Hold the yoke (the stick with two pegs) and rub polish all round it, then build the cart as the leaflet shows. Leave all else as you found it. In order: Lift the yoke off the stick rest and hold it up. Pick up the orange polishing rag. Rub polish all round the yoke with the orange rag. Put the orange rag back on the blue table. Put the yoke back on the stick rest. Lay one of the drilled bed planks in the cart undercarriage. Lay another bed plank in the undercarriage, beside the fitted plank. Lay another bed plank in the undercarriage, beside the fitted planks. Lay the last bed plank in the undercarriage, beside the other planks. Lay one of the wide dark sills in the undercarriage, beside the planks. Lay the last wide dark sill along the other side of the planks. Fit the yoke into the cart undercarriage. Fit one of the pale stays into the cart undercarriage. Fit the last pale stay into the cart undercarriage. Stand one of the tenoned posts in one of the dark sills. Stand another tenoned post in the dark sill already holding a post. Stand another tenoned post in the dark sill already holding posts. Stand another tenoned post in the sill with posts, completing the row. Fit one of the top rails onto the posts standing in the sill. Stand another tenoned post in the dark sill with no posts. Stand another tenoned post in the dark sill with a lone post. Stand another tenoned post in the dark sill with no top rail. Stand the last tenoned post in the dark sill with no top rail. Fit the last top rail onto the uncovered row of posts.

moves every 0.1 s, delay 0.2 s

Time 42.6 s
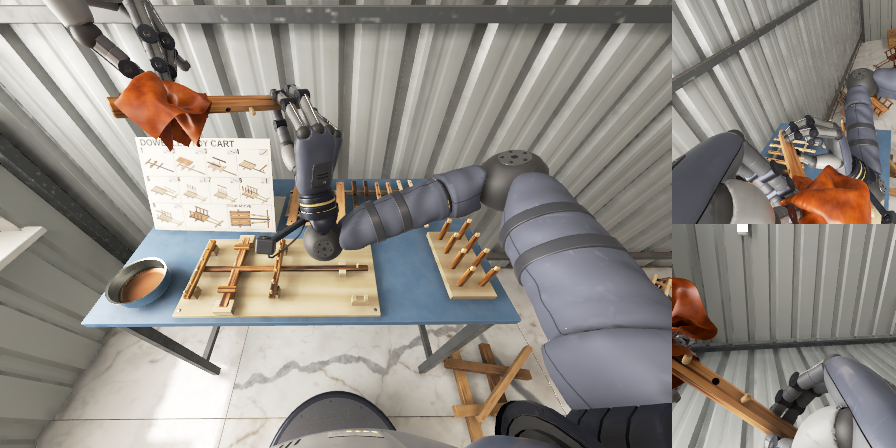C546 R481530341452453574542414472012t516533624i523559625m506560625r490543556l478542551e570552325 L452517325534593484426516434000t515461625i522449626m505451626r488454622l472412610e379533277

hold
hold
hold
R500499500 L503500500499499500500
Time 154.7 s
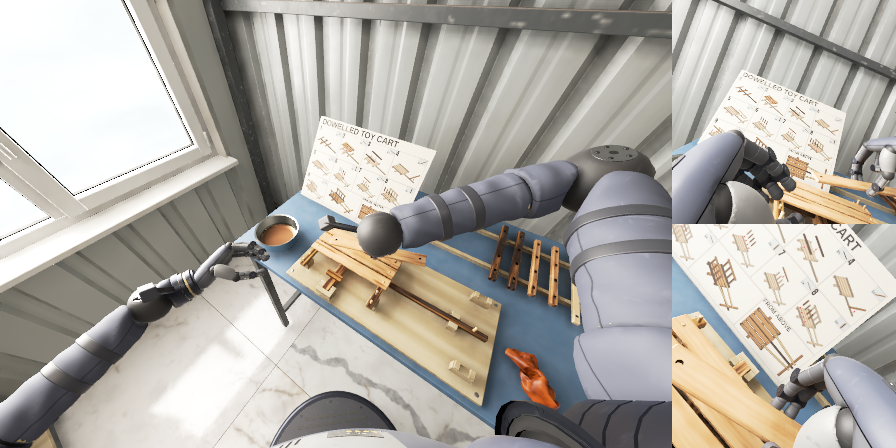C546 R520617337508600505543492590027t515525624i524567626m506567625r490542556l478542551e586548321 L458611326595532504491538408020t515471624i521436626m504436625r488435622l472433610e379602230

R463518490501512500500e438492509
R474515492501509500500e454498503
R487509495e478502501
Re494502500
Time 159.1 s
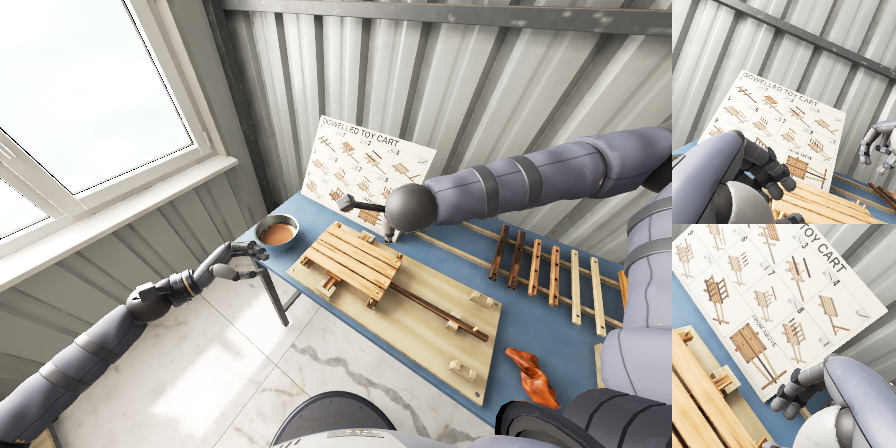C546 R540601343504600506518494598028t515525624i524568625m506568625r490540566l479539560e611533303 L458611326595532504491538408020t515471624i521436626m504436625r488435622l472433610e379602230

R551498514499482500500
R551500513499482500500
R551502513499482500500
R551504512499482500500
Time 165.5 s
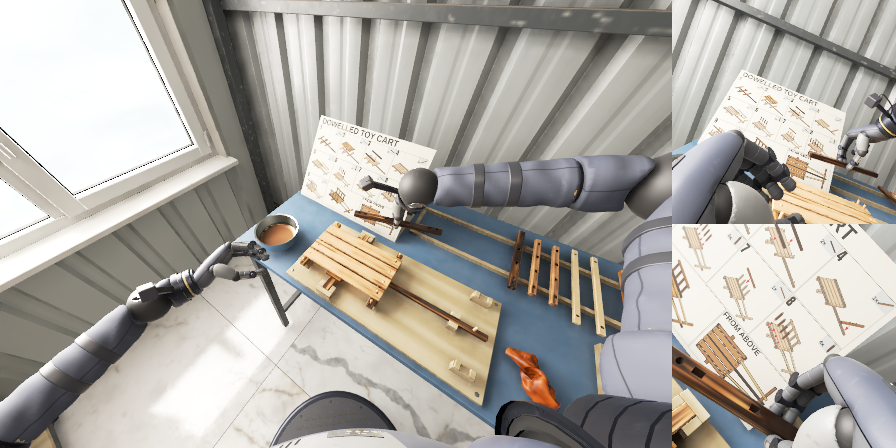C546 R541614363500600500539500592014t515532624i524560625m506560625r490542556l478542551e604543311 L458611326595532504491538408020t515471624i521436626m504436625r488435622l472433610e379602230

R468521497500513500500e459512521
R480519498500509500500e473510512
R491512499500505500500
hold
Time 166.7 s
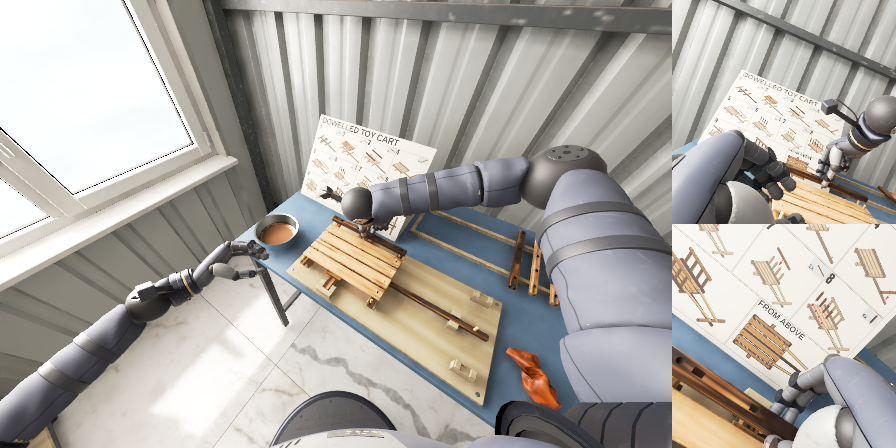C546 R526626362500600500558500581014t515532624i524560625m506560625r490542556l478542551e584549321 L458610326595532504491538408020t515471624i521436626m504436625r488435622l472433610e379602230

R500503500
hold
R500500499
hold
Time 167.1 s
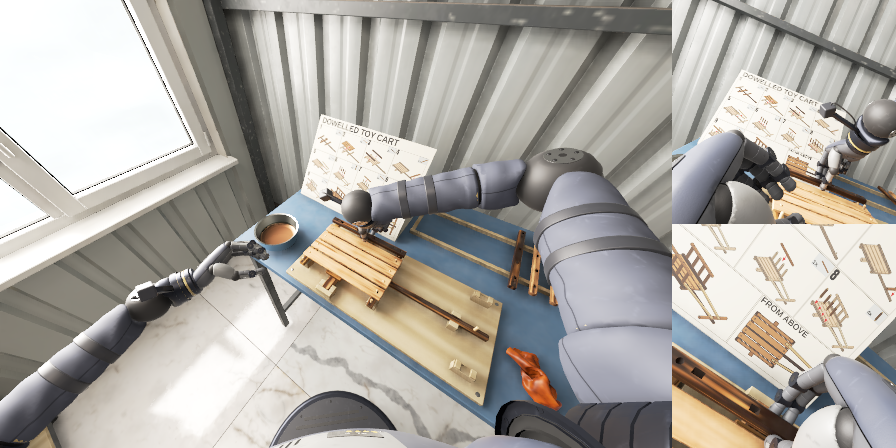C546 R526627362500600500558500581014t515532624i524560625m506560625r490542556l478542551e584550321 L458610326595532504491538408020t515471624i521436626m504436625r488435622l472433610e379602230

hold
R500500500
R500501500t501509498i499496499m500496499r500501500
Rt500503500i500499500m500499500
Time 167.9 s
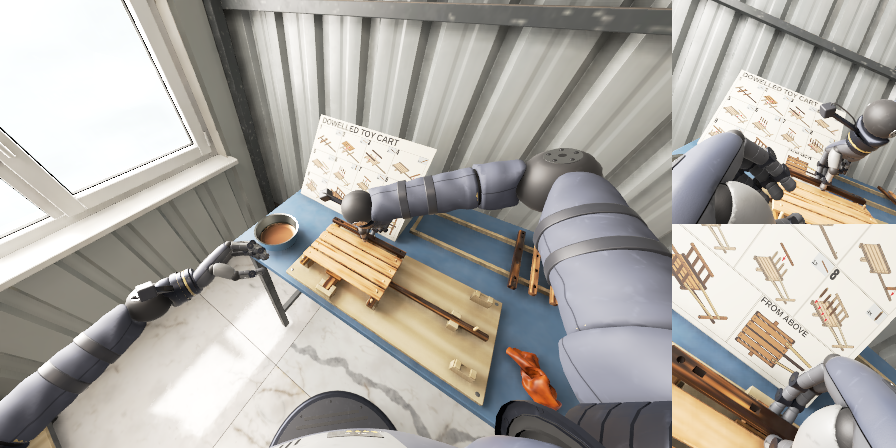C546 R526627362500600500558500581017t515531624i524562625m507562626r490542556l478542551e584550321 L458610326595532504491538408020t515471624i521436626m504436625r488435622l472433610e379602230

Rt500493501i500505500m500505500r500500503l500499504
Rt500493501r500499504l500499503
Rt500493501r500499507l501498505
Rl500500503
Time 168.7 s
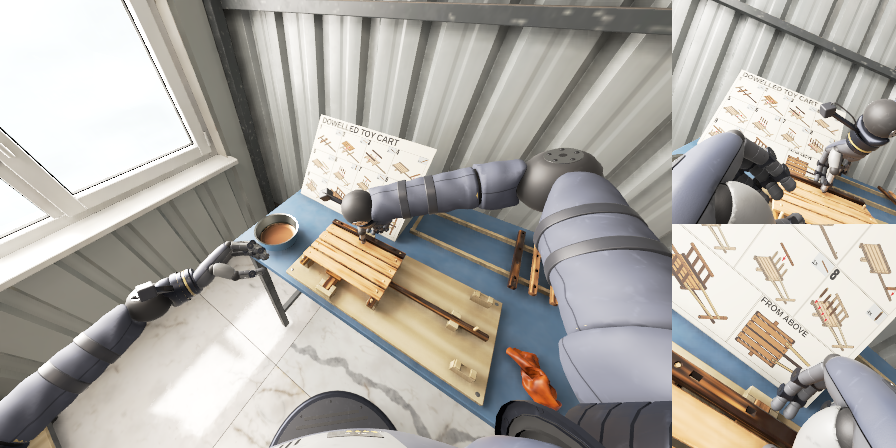C546 R526625361500600500558500581032t515521625i524568626m507568626r490541564l478540557e584549321 L458610326595532504491538408020t515471624i521436626m504436625r488435622l472433610e379602230

R531470500500489500500t500504500l501500501e537480482
R543475499500485500500t500504500e551482472
R549482499500483500500l500499501e556489464
R550488498500482500500e555496458
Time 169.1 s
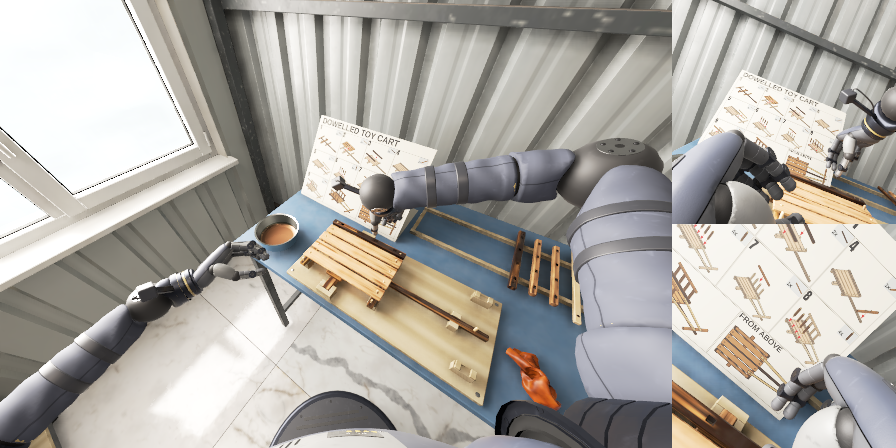C546 R538614361500600500546500589029t515524625i524568626m507568626r490541566l479540559e600543314 L458611326595532504491538408020t515471624i521436626m504436625r488435622l472433610e379602230

R549490499500481500500
R548492498500481500500
R548492498500481500500
R547494498500482500500
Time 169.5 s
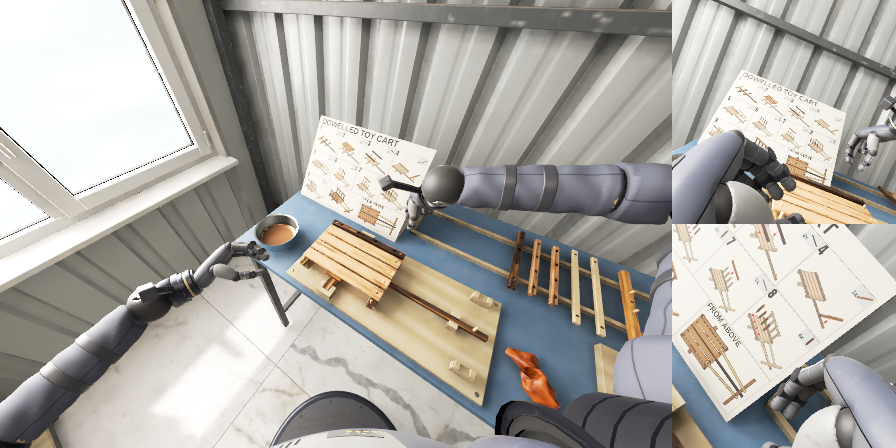C546 R562609360500600500516500599028t515525625i524568626m507568626r490541566l478539559e622543294 L458611326595532504491538408020t515471624i521436626m504436625r488435622l472433610e379602230

R547496498500482500500
R546497498500481500500
R546498498500481500500
R546500497500481500500
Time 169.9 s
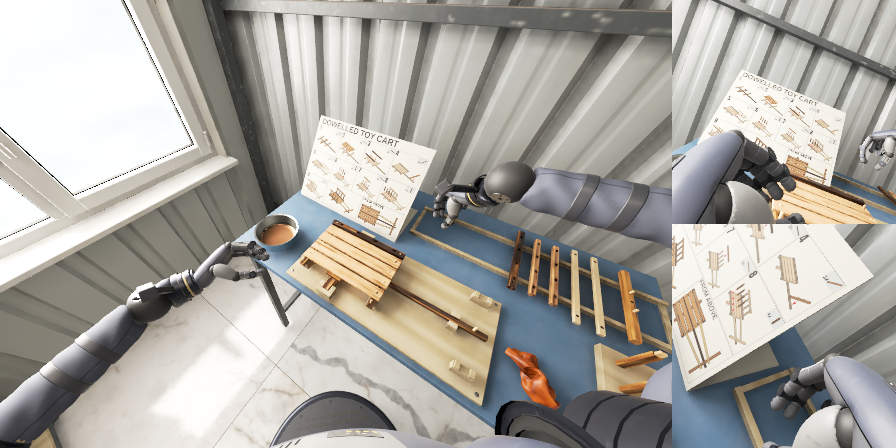C546 R580608360500600500492500600028t515525625i524568626m507568626r490541566l478539559e633548274 L458611326595532504491538408020t515471624i521436626m504436625r488435622l472433610e379602230

R546501496500481500500
R546504495500481499500
R546506495500481499500
R546508495500481500500
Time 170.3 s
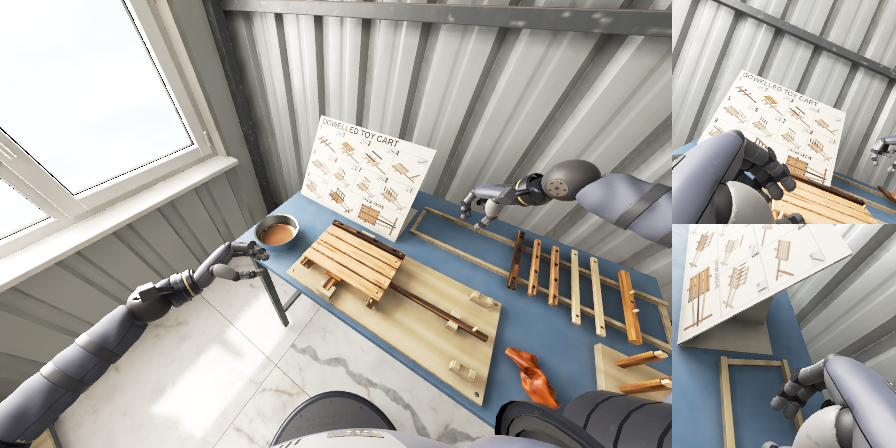C546 R600608358500600500464500593028t515525625i524568626m507568626r490541566l478539559e637552262 L458611326595532504491538408020t515471624i521436626m504436625r488435622l472433610e379602230

R546511494500481500500
R545516493500481500500
R544520491500481500500
R541526490500481500500
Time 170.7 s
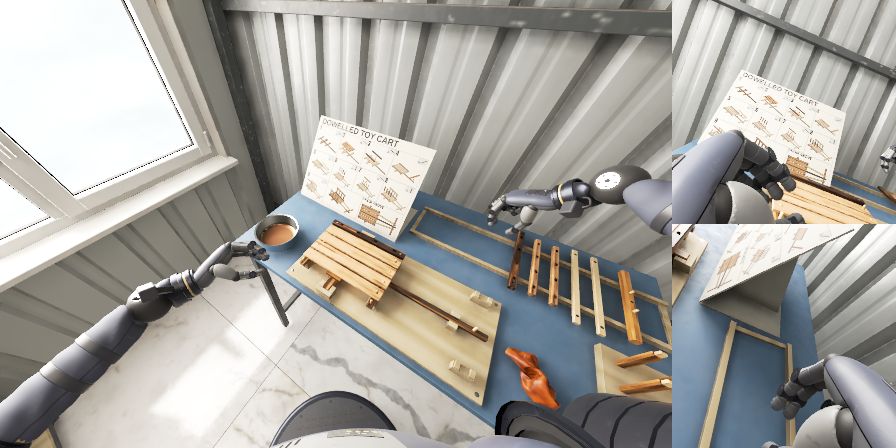C546 R622614355499600499437500578028t515525625i524568626m507568626r490541566l478539559e638553260 L458611326595532504491538408020t515471624i521436626m504436625r488435622l472433610e379602230

R537530489500482499500
R528529491500486499500
R519524493501490500500
R509514495
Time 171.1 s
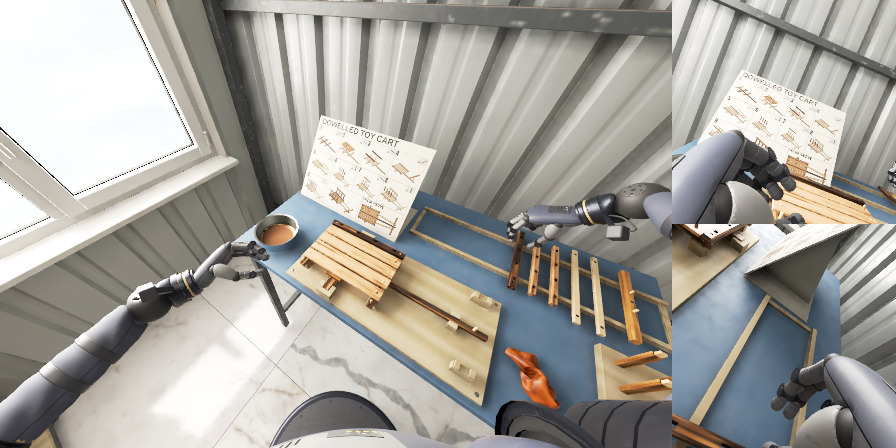C546 R636625351500600499422500562028t515525625i524568626m507568626r490541566l478539559e636554267 L458611326595532504491538408020t515471624i521436626m504436625r488435622l472433610e379602230

R502504498500498499500
hold
hold
R500511500
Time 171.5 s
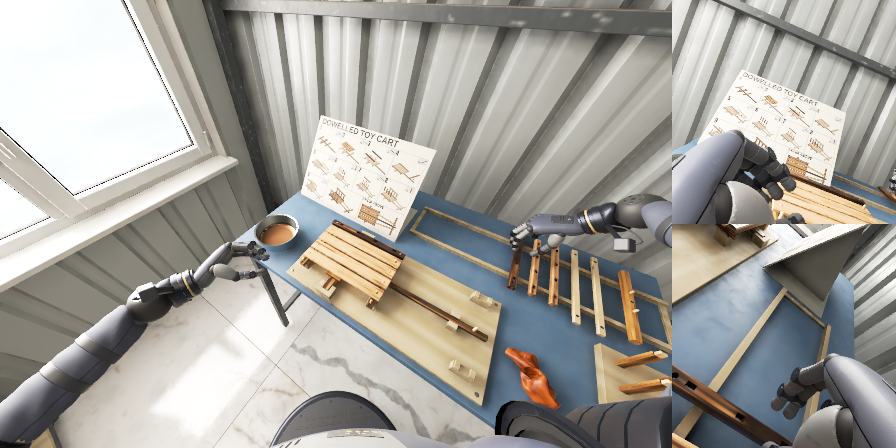C546 R638629349500600500419500558028t515525625i524568626m507568626r490541566l478539559e635555269 L458611326595532504491538408020t515471624i521436626m504436625r488435622l472433610e379602230

R500521500
R500521500
R500516500
R500509499
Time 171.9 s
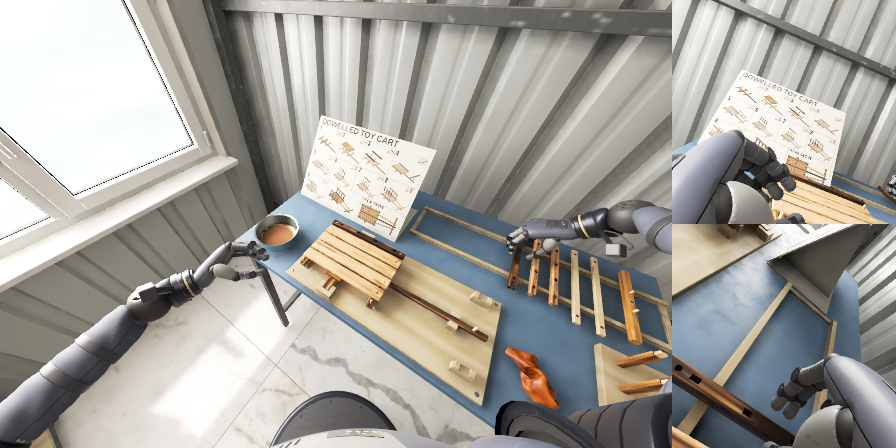C546 R638636349500600500419500558028t515525625i524568626m507568626r490541566l478539559e634556271 L458611326595532504491538408020t515471624i521436626m504436625r488435622l472433610e379602230

hold
hold
Rt500506500i500495500m500495500
Rt500507500m500494500
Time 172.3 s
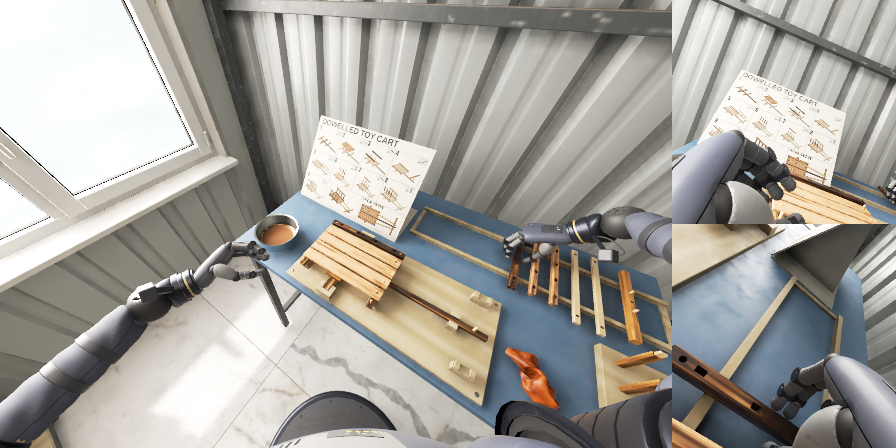C546 R638638349500600500419500558028t515525625i524568626m507568626r490541566l478539559e634557272 L458611326595532504491538408020t515471624i521436626m504436625r488435622l472433610e379602230

Rt500507500i500494500m500494500
Rt500506500i500494500m500494500
Rt500502499i500494499m500498499
Rt500505498i499498499m500497498
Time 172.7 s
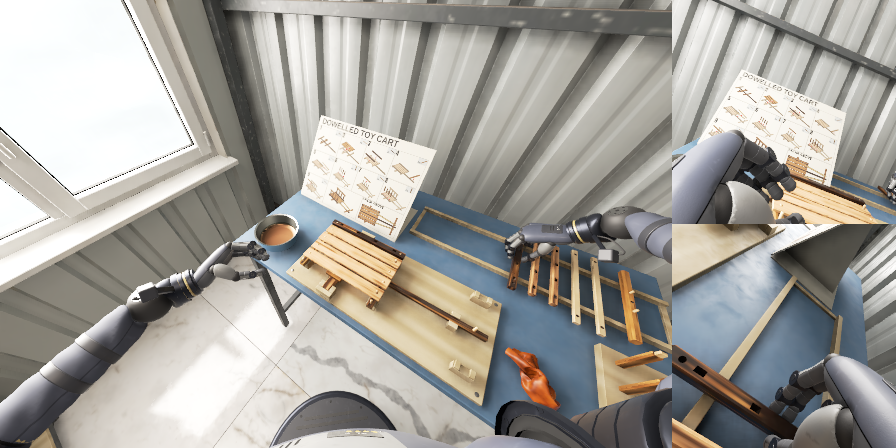C546 R638638349500600500419500558015t515531626i524561626m507562626r490541566l478539559e634557272 L458611326595532504491538408020t515471624i521436626m504436625r488435622l472433610e379602230

Rt501511497i499497499m499496498r500500498l501500498
Rt502516495i499496498m499494497r500500497
R500498501i499495498r500500497l501501497
R500490503500501500500i499493498r500500497
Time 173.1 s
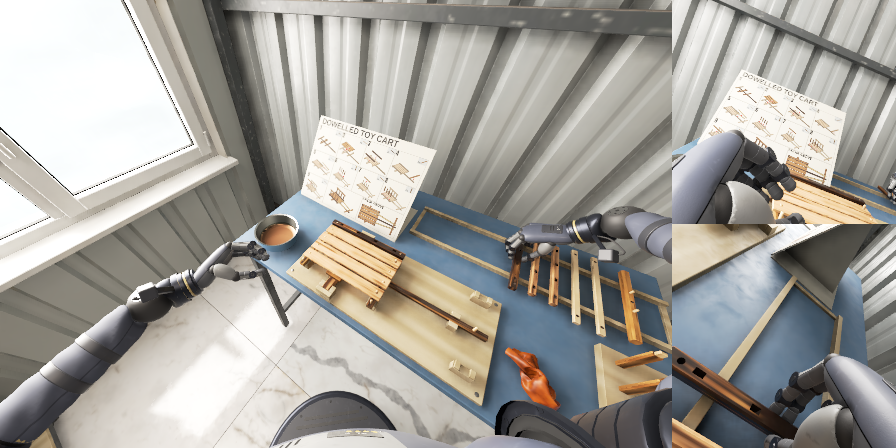C546 R638638349500600500419500558014t515533624i524562625m506561625r490541564l479539558e634557272 L458611326595532504491538408020t515471624i521436626m504436625r488435622l472433610e379602230

R500482507500502500500t501513496m500493498r500500497l501500498
R496479518500506500500r500500497l500500498
R488481528500511500500
R472485522499514500500r500501497l500500498
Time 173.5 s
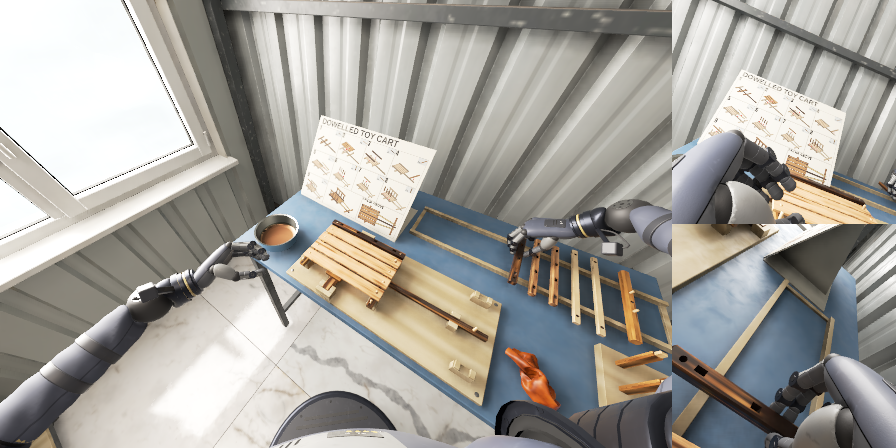C546 R637630355500600500423500564013t515533624i524562626m506562626r490540560l479540555e634556273 L458611326595532504491538408020t515471624i521436626m504436625r488435622l472433610e379602231

R458487509499516500500
R451488499500516500500r500501497l500501498
R449490494501516500500
R449492492501517500500
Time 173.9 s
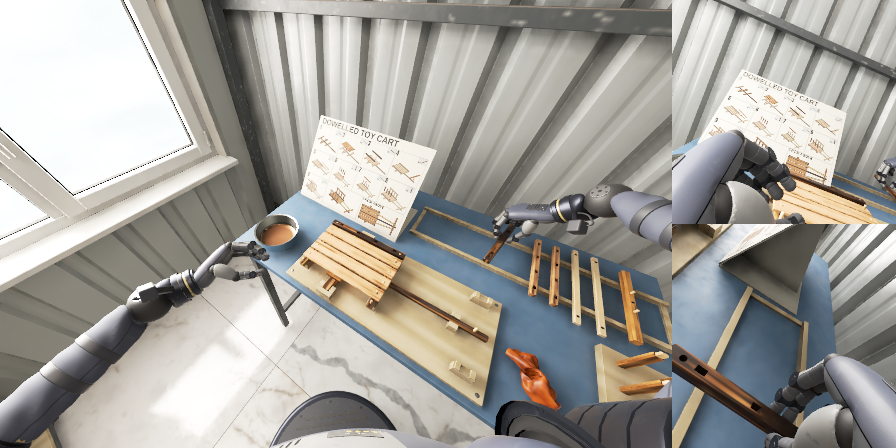C546 R622626359500600499437501578013t515533624i524562626m507562626r490541558l479540553e636554268 L458611326595532504491538408020t515471624i521436626m504436625r488435622l472433610e379602230

R450493492500517501500r499501499l500501499
R450494490500517501500
R450495489500517500500
R450495489500517500500e498496509
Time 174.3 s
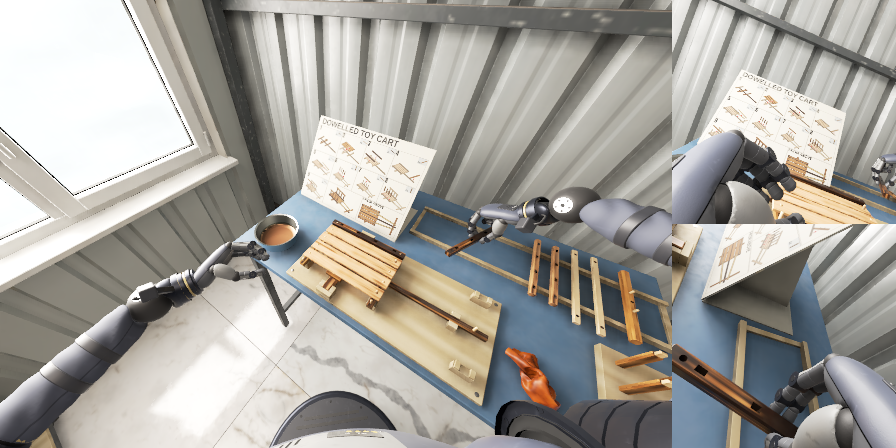C546 R600623355500600499459501591013t515533624i524562626m507562626r490542556l478542551e637553262 L458611326595532504491538408020t515471624i521436626m504436625r488435622l472433610e379602230

R450495489500518501500e495493517 Le500499499
R451495488500518501500
R451495488500518500500
R451497487500518500500
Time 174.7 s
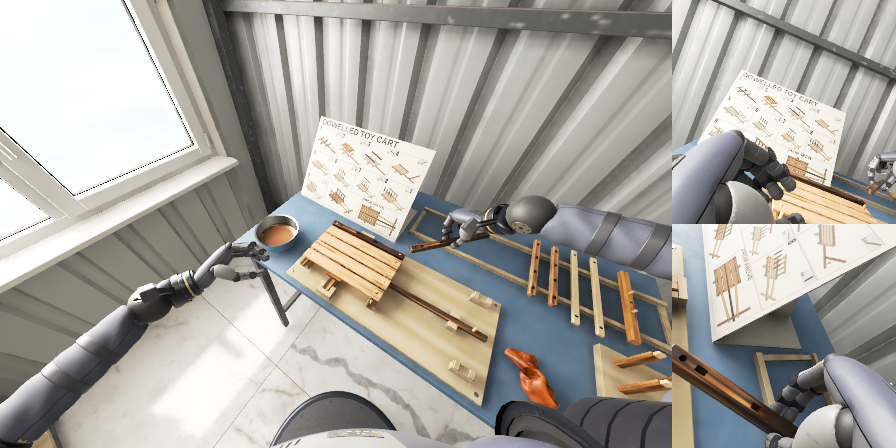C546 R575620350500600500487500599013t515533624i524562626m507562626r489542556l478542551e635552269 L458611326595532504491538408020t515471624i521436626m504436625r488435622l472433610e379603230

R451497487500518500500e477492547
R450498486500518500500
R450497486500518500500
R450498485499517501500
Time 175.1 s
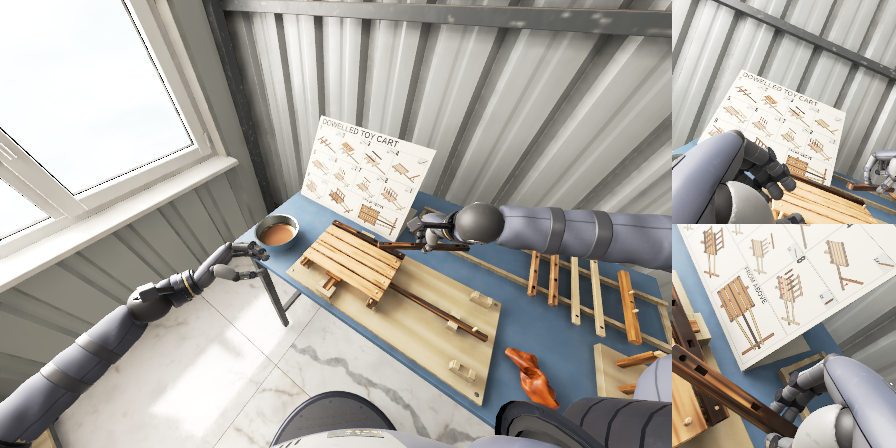C546 R556619345500600500510500599013t515533624i524562626m507562626r489542556l478542551e626549289 L458611326595532504491538408020t515471624i521436626m504436625r488435622l472433610e379602230

R451499485499516500500e447498552
R452500485499516500500e440499548
R451500485500516500500
R451501485500515500500
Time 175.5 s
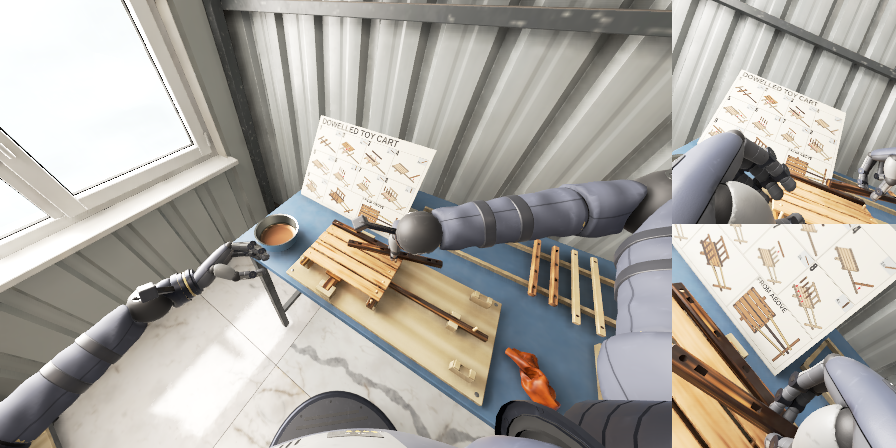C546 R532619337500600500537500593013t515533624i524562626m507562626r489542556l478542551e604549311 L458612326595532504491538408020t515471624i521436626m504436625r488435622l472433610e379603230

R451503484500514500500e434504528 Le499500500
R452505484499512500500e434495521
R455506485499509500500e435490513
R464509488500505500500e451496507
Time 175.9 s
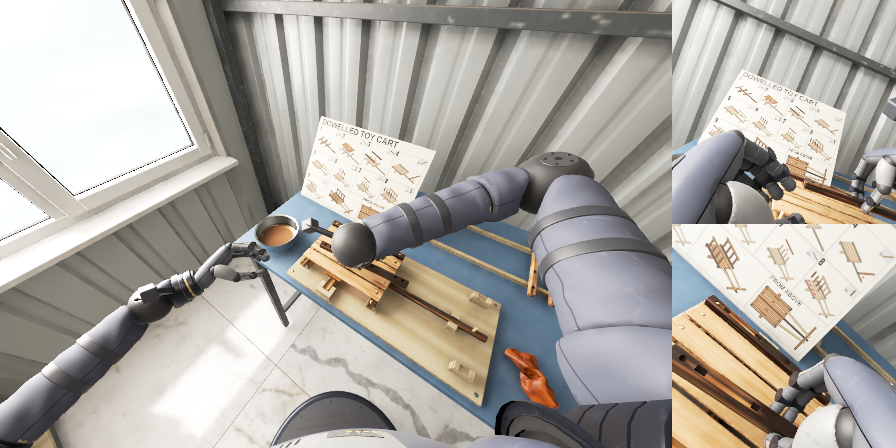C546 R513620331500600500554500584013t515533624i524562626m507562626r489542556l478542551e575550324 L458611326595532504491538408020t515471624i521436626m504436625r488435622l472433610e379602230

R475511491e467504503
R488508495
R497503499500500501500
hold
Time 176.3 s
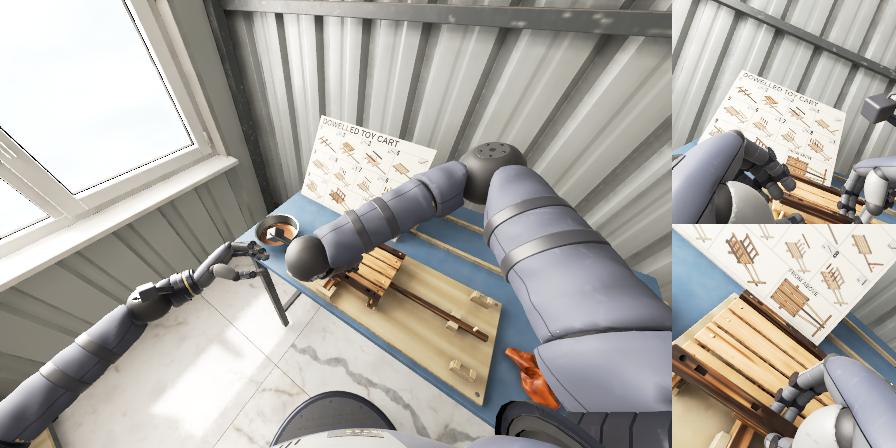C546 R502624327500600500557500582013t515533624i524562626m507562626r489542556l478542551e560550326 L458611326595532504491538408020t515471624i521436626m504436625r488435622l472433610e379602230

hold
R499501499501500499500
R499504499501500498500t501512497m499492497r500501500
R500506499501499498500
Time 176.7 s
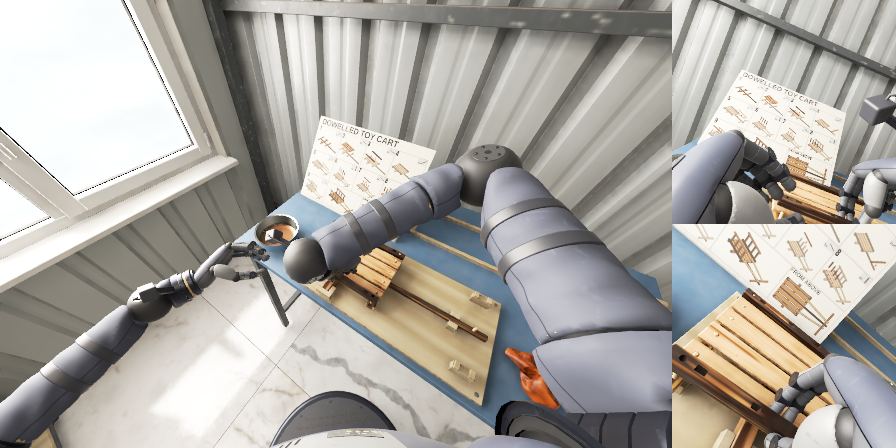C546 R501625327500600501558499582013t515533624i524562626m507562626r489542556l478542551e559551326 L458611326595532504491538408020t515471624i521436626m504436625r488435622l472433610e379602230

R500505499
R500505499500500500500
R500505500
hold
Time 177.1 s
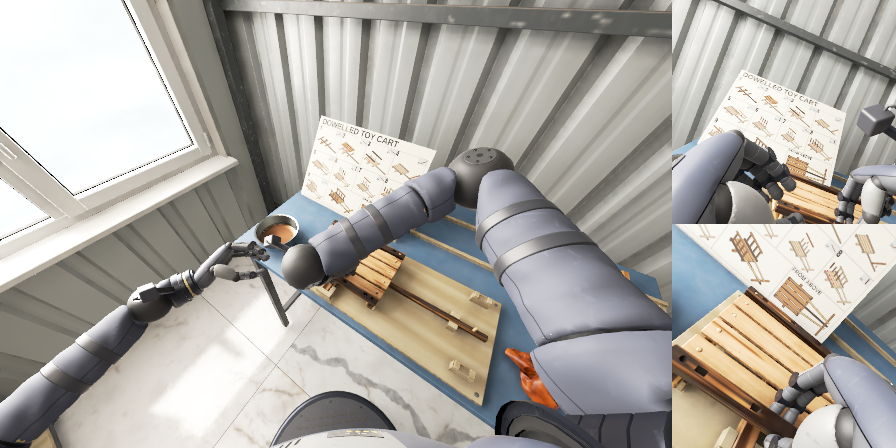C546 R501627327502600501557498582013t515532625i524561626m506561626r490543556l478542551e558552326 L458611326595532504491538408020t515471624i521436626m504436625r488435622l472433610e379602230

hold
hold
R500497500
R500493500
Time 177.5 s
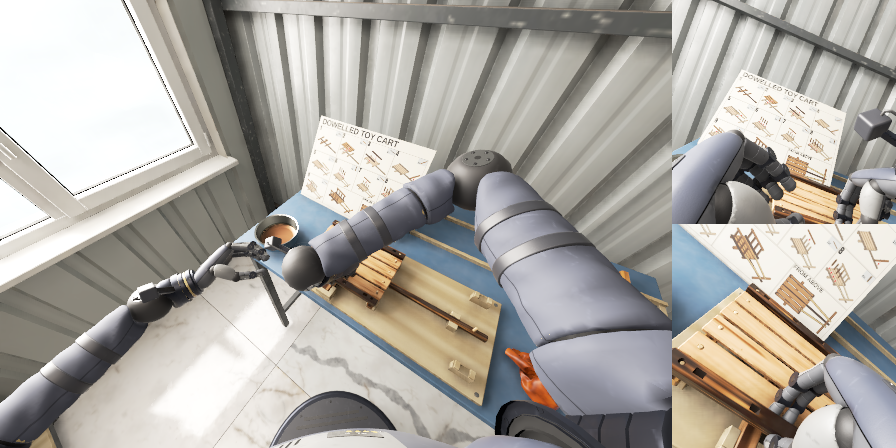C546 R501628327502600501557498582013t515532625i524561626m506561626r490543556l478542551e558553326 L458611326595532504491538408020t515471624i521436626m504436625r488435622l472433610e379602230

R500492500
R500493500
R501496500
hold
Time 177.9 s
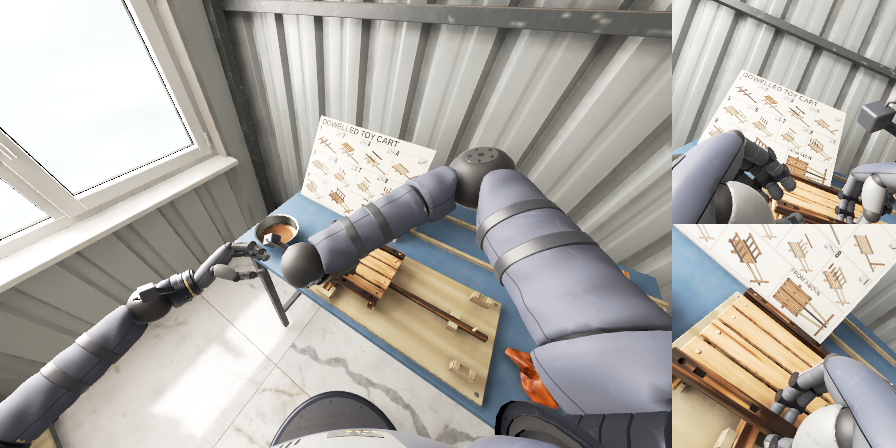C546 R501625327502600501557498582013t515532625i524561626m506561626r490543556l478542551e558551326 L458611326595532504491538408020t515471624i521436626m504436625r488435622l472433610e379602230

hold
hold
R500501500
R500503500500499500500m500494497
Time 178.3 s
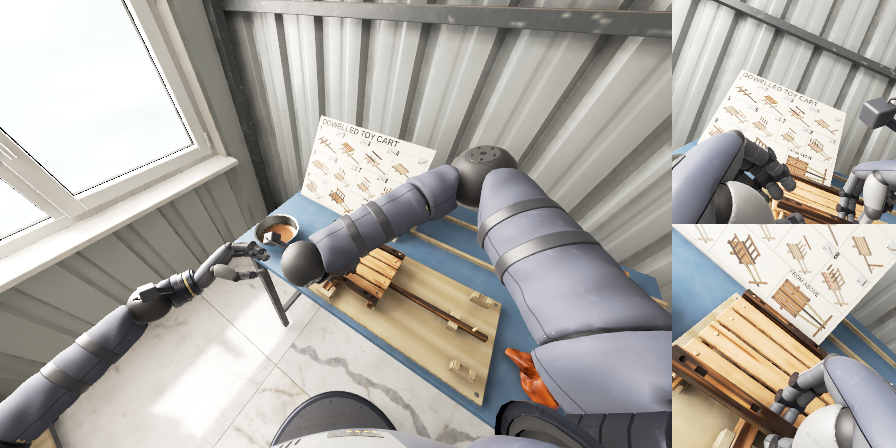C546 R502625327502600501557498582013t515532625i524561626m506561626r490543556l478542551e559551326 L458611326595532504491538408020t515471624i521436626m504436625r488435622l472433610e379602230

R500505500
R500505500
R500505500
R500505500
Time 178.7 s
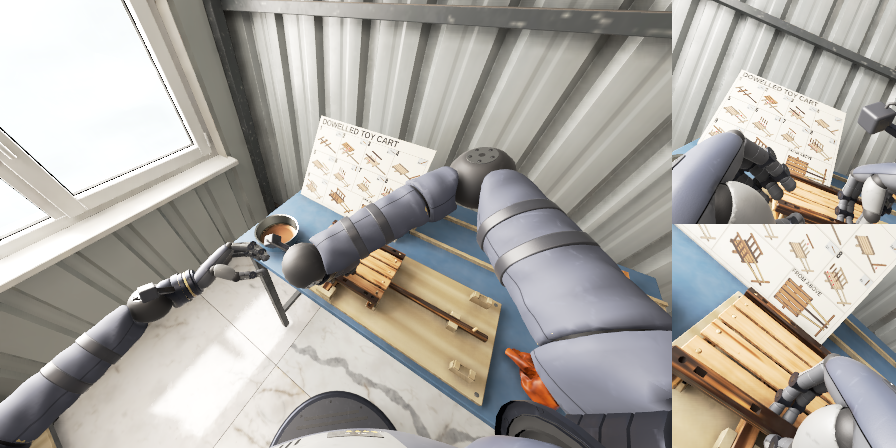C546 R502626327502600501556498583014t515532625i524561626m506561625r490543556l478542551e559552326 L458611326595532504491538408020t515471624i521436626m504436625r488435622l472433610e379602230

hold
hold
R500500499
hold
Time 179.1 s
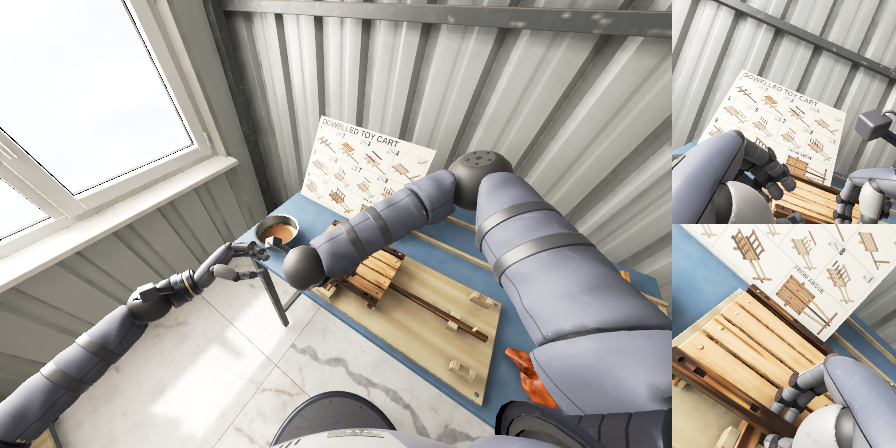C546 R502628327502600501556498582013t515532625i524561626m506561625r490543556l478542551e558553326 L458611326595532504491538408020t515471624i521436626m504436625r488435622l472433610e379602230

R500499500
R500497500
R500494500
R500492500
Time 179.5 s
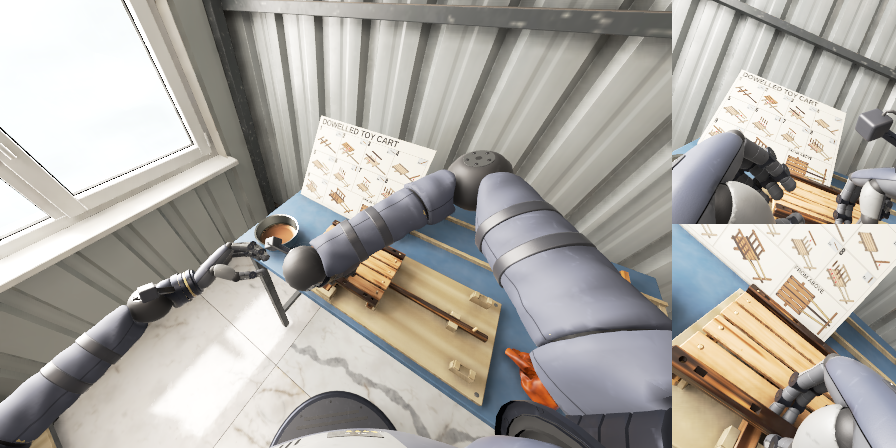C546 R501627327502600501556498583013t515532625i524561626m506561625r490543556l478542551e558553326 L458611326595532504491538408020t515471624i521436626m504436625r488435622l472433610e379602230

R500492500
hold
hold
hold
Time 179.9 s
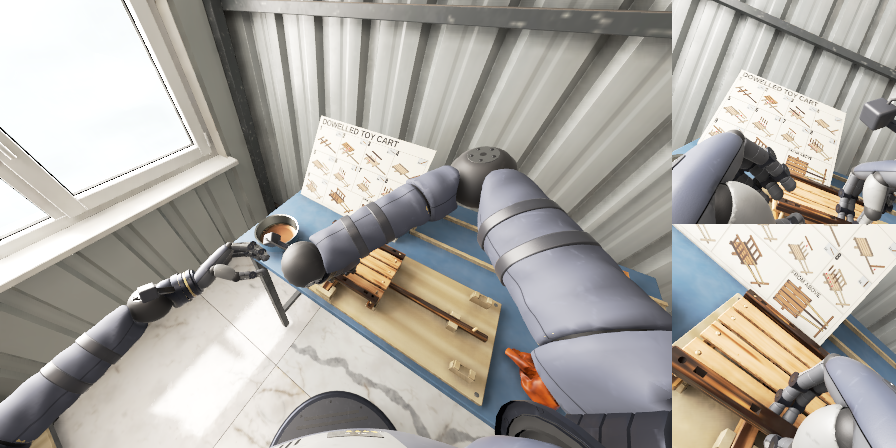C546 R501624327502600501556498583013t515532625i524561626m506561625r490543556l478542551e559551326 L458611326595532504491538408020t515471624i521436626m504436625r488435622l472433610e379602230

R501502500500500501500
R502504500500501502500
R502505500
R501505500500500501500t500513496m500495498
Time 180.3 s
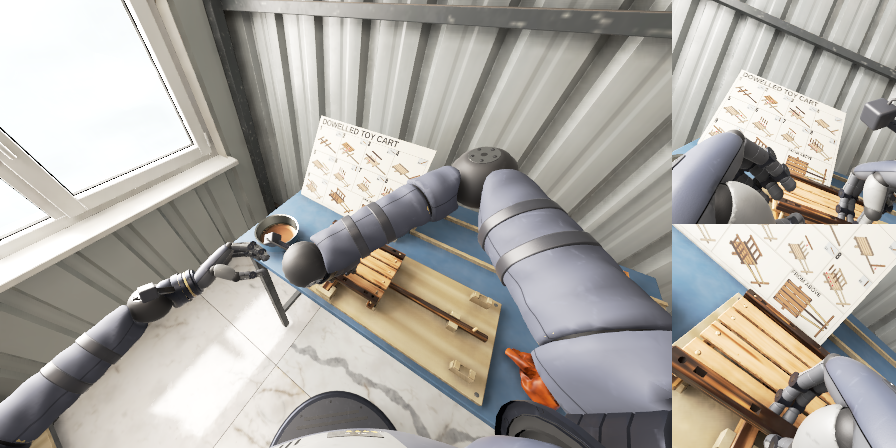C546 R502625327500600501557499582013t515532625i524561626m506561625r490543556l478542551e560552326 L458611326595532504491538408020t515471624i521436626m504436625r488435622l472433610e379602230

R500504500
R500504500
R500504500
hold
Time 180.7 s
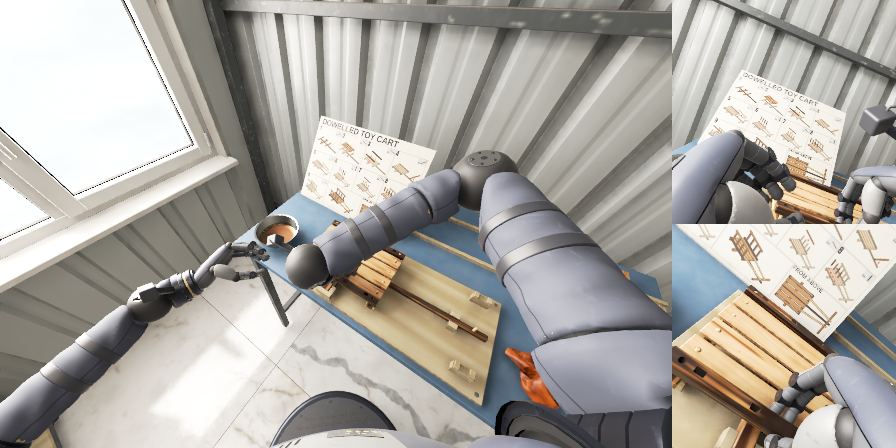C546 R502627327499600501557499582013t515533625i524561626m506561625r490543556l478542551e560553326 L458611326595532504491538408020t515471624i521436626m504436625r488435622l472433610e379602230

hold
Rt500510497i499495498m500496498
Rt500503499i500498499m500499499
Rt500499500i500501500m500501500
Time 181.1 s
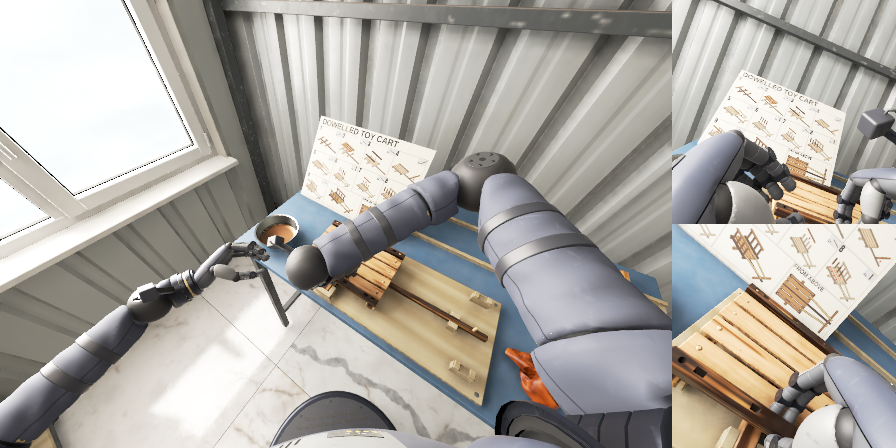C546 R502628327499600501557499582014t515532625i524561626m507561625r490543556l478542551e560554326 L458611326595532504491538408020t515471624i521436626m504436625r488435622l472433610e379602230

Rt500498500i500502500m500502500
Rt500497500i500504500m500504500
Rt500496500i500505500m500505500
Rt500495499i500506500m500506500r500498503l501498502
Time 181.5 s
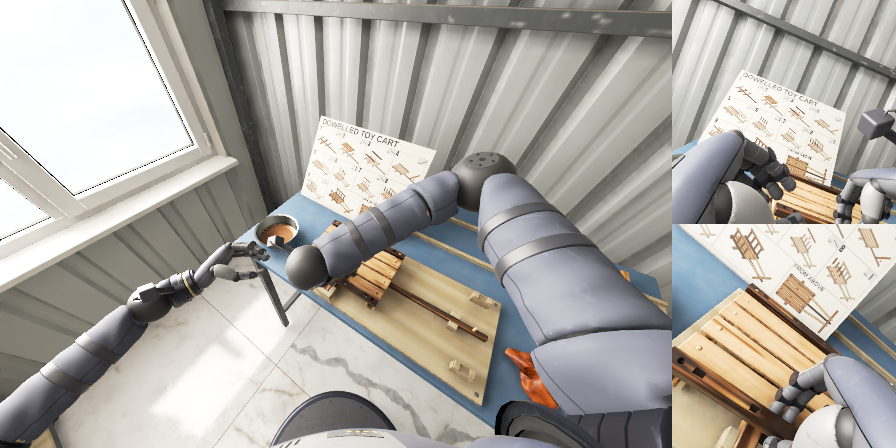C546 R502628327499600501557499582020t515529625i524564625m507564625r490543556l478542551e560554326 L458611326595532504491538408020t515471624i521436626m504436625r488435622l472433610e379602230

Ri500504500r500497504l501497503
Rt500498500r500498507l500498505
hold
R500499500r500500504l501500502e499496501
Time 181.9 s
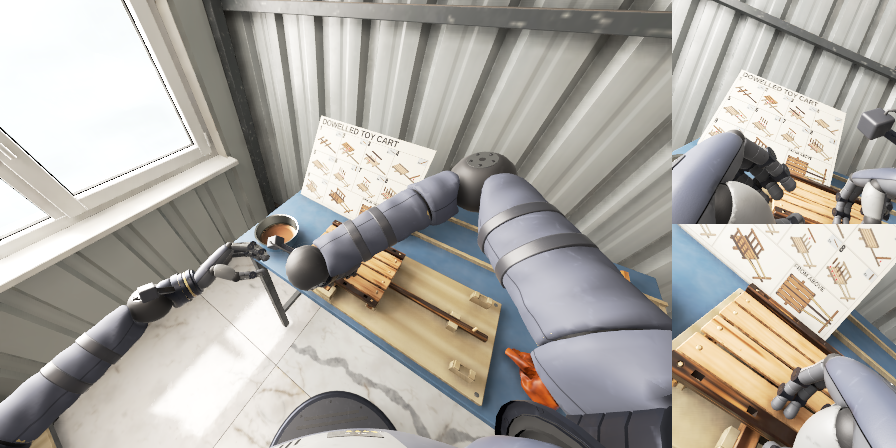C546 R502628327499600501557499582029t514525624i524569625m507569625r490540562l478539555e560554326 L458611326595532504491538408020t515471624i521436626m504436625r488435622l472433610e379602230

R500493500i500499500l501500502e500491500
R500485500m500499500r500500502
R500477500l500500502
R500471500
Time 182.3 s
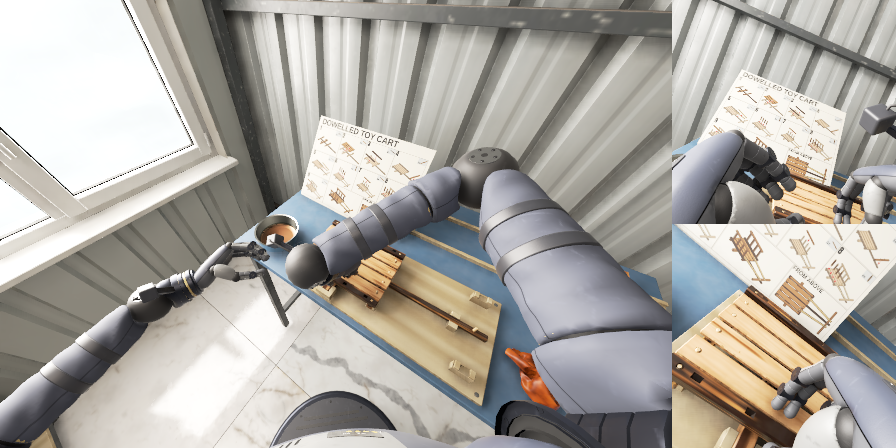C546 R502623327499600501557499582029t514525625i524568625m507569625r490540565l479539558e560550326 L458611326595532504491538408020t515471624i521436626m504436625r488435622l472433610e379602230

R500473500l500500501
R500479500e501480498
R500489500e498483498
Re498493499
